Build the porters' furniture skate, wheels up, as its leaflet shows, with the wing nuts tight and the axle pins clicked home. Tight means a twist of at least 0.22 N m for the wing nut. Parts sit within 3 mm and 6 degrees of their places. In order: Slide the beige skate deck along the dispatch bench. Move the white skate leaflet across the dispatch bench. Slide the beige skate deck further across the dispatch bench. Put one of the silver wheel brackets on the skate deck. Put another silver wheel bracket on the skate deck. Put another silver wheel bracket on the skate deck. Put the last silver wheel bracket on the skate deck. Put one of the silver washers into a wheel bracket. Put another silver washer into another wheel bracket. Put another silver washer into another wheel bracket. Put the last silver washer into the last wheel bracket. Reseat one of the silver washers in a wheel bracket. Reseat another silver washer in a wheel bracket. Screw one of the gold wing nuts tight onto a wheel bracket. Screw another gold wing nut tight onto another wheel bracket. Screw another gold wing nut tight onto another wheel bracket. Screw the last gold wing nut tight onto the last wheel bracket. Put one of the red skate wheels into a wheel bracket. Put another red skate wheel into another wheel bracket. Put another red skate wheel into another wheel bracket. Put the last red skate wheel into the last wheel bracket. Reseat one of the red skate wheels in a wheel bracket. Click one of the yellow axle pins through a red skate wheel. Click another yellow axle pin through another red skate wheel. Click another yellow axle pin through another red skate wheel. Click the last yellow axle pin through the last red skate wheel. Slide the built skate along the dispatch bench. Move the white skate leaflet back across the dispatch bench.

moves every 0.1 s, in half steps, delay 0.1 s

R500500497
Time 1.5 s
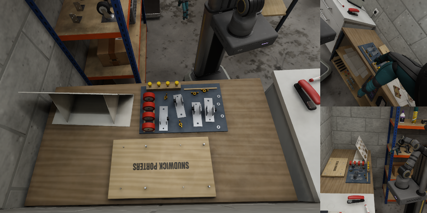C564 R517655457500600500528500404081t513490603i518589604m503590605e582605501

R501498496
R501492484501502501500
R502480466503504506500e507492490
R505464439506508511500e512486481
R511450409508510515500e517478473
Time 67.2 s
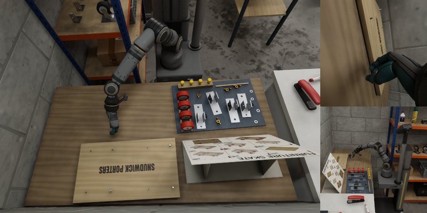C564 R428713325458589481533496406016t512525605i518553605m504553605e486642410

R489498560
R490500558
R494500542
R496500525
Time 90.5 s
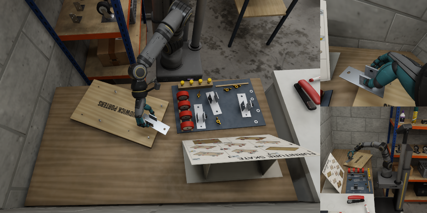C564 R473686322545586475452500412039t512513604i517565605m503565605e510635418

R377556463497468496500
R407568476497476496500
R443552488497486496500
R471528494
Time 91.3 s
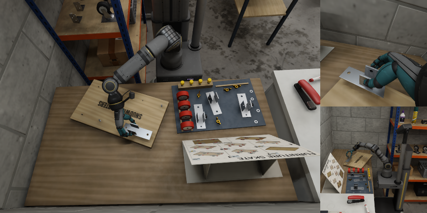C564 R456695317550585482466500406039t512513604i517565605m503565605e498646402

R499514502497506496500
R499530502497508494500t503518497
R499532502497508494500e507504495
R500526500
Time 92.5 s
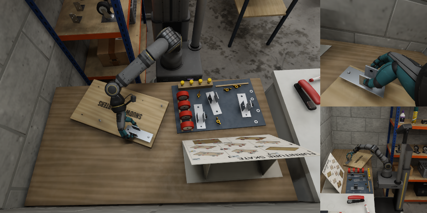C564 R456703317552583478462499407039t512513604i517565605m503565605e499647400

R500514500
R499516502
hold
hold
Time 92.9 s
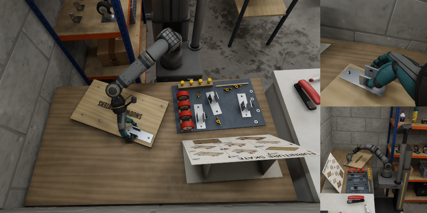C564 R456705317552583478462499407039t513514604i518565605m503565605e499647400

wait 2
R501502498t502513498i500490498m501496499
Rt500504500i500497500m500499500
Rt500499500i500501500m500501500
Rt500499500i499501500m500502500
Rt500499500i499502500m500502500
R500496500t500498500i500502500m500503500
R500476500t500495500i500505500m500505500
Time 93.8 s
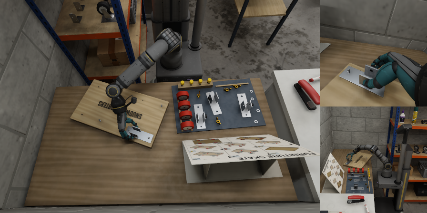C564 R456706317552583478462499407044t513511605i517567605m502567605e498648399

R504454502499496502500t500489500i500510500m501510500
R530442507501478507500t500491500i500508500
R563442513502456514500t500495500
R602458521502430522500
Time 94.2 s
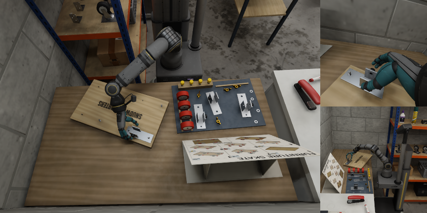C564 R457701318552583479464499407061t512502605i518576606m503575605e499646401

R632474528501410528500
R650488533499398529500e533488515
R659494536495392531500e538490513
R661496537491388529500
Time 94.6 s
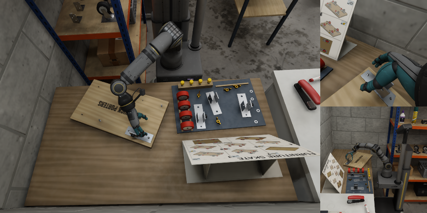C564 R474696322544590499504498400063t512501605i518577605m503577605e502643404

R662496540487388529500
R663496542483386527500
R665498543480388526500
R665498543475388521500
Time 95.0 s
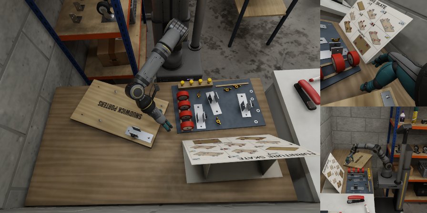C564 R501696328522596515564498423063t512501605i518577605m503577605e509641408

R662498544473388517500
R661498546470388514500e542496515
R653504544471392512500
R624526535476414508500
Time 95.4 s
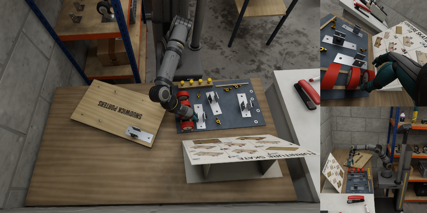C564 R525696335504600508596498471063t512501605i518577605m503577605e515640411

R586548525484440505500
R546548515490466502500
hold
R507514504
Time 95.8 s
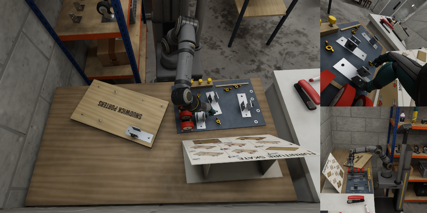C564 R538701338500600500600500502063t512501605i518577605m503577605e518641410

hold
hold
hold
R499514497503500499500t500502500i500498500m500497500
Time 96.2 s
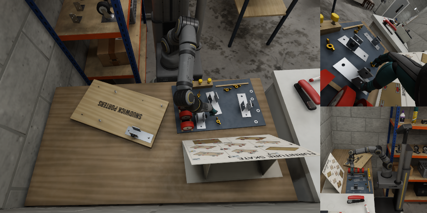C564 R539703338500600499600500505063t512501605i518577605m503577605e519641410

R499530497t500504500i500496500m500495500
R499540497t500504500i500496500m500495500
R498540499t500504500i500496500m500495500
R498528499t500504500i500496500m500495500
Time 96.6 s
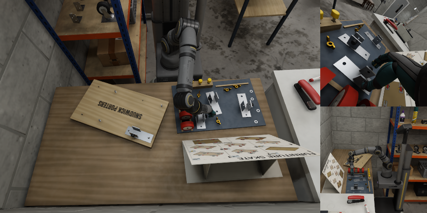C564 R539707338500600500600500505056t513504605i518573605m503572605e519642409

R498516499t500504500i500496500m500495500
Rt500504500i500496500m500495500
Rt500504500i500495500m500495500
Rt500504500i500495500m500501500
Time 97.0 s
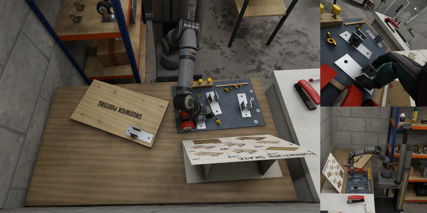C564 R539710338500600501600500505046t513509605i518568605m503567605e519642408

Rt500504500i500495500m500501500
Rt500500499i500499500m500499500
Rt500506499i500495499m500496499
Rt501513498i500491498m500494499
Rt501518498i500488498m500493499
Rm500494499
Rt501518497i500488498m500493499
hold
Ri499487498
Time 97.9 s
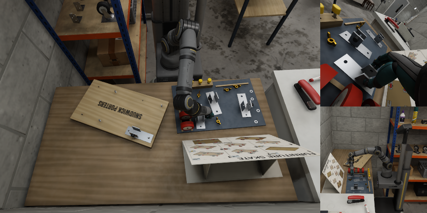C564 R539710338500600501600500505039t513513604i518565605m503565605e519642408

hold
hold
R499498502
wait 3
R492468498500504500500
R481436497500508500500
R462392491500518500500
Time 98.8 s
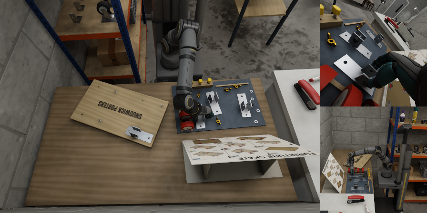C564 R538707338500600501600500504039t513513604i518565605m503564605e519642409

R440364489500526500500
R414358487502538501500e470478523
R388370486503548499500e468482522
R362402489503558499500
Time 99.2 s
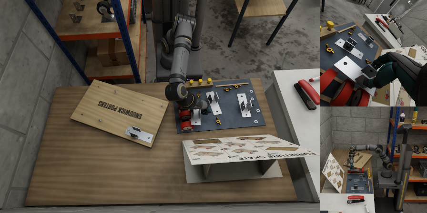C564 R528688336500600501599500487039t513513604i518565605m503564606e514638413

R338436490503564499500
R325466494503568499500
R318484498503570499500
R318494507503572499500
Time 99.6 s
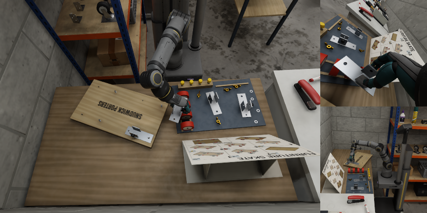C564 R506680335501600502591500459039t513513604i518565605m503564606e510637415

R317498517503570499500e469496508
R321498533502568501500e470494509
R323498545500566500500e472496510
R325498555500566500500
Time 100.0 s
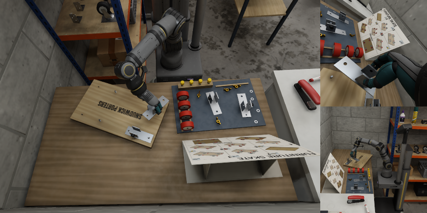C564 R479680338503600502570500429039t513513604i518564605m503564606e504636415

R325498562501566498500
R329498569503566499500
R335498578503566499500
R342498591503568499500
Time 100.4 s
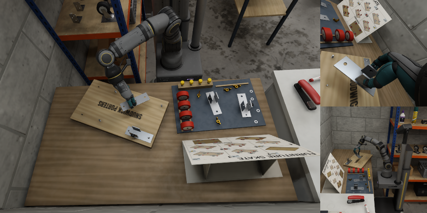C564 R453680347504600501542499409039t513513604i518564605m503564606e499636417

R349498604501570498500
R354498611500570500500e477496513
R360502616500570500500
R370522615500570500500
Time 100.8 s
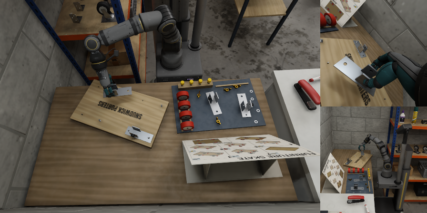C564 R430680362506600500508499400039t513513604i518564605m503564605e495635419

R381546611501566498500
R404576594501556498500
R428590573501544498500
R458576546502528501500
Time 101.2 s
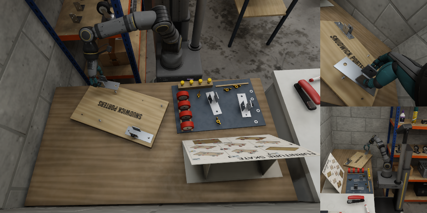C564 R411689380507600498472499404039t512513604i518564605m503564605e490636419

hold
hold
hold
hold
